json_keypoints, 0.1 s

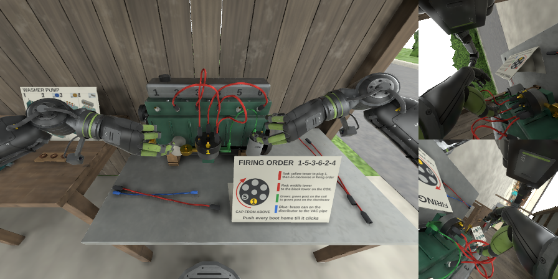R 441 -162 431, 64 65 -41, -76 58 -28, 69, tips 15 5 125, 24 88 125, 6 89 125, -10 40 66, -22 40 59. L 408 138 409, 64 -62 -46, 70 71 1, 68, tips 15 -5 124, 24 -88 125, 6 -88 125, -10 -40 66, -22 -39 59. Base. Head 0 41. Camera 106 0 676, 75 0 -66, 0 -100 0
{"right": {"points": [364.1, -239.5, 480.4, 475.0, -187.6, 443.3, 407.2, -136.2, 418.5], "thumb": [15.0, 5.0, 124.6], "index": [24.1, 88.4, 125.4], "middle": [6.2, 88.7, 125.1], "ring": [-9.9, 40.1, 65.9], "little": [-21.8, 39.6, 59.4]}, "left": {"points": [332.1, 211.7, 464.5, 439.1, 169.0, 409.2, 377.7, 106.2, 408.6], "thumb": [15.1, -5.4, 124.3], "index": [23.7, -88.2, 125.2], "middle": [6.4, -88.2, 125.4], "ring": [-9.8, -40.0, 65.8], "little": [-21.6, -38.9, 59.4]}, "base": [0.0, 0.0, 0.000], "head": [0.000, 0.720]}

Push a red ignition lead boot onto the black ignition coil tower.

{"right": {"points": [331.6, -249.6, 491.9, 441.8, -204.1, 445.5, 376.4, -145.8, 432.1], "thumb": [15.2, 4.3, 124.2], "index": [24.1, 88.9, 125.6], "middle": [6.2, 89.4, 125.1], "little": [-21.6, 39.6, 59.5]}, "left": {"points": [320.9, 236.1, 485.1, 427.7, 195.4, 427.9, 366.8, 132.1, 426.6], "thumb": [15.3, -5.7, 124.3], "index": [23.7, -88.4, 125.2], "middle": [6.4, -88.4, 125.4], "ring": [-9.9, -40.2, 65.4], "little": [-21.4, -38.9, 59.4]}, "base": [0.2, 0.0, 0.000]}
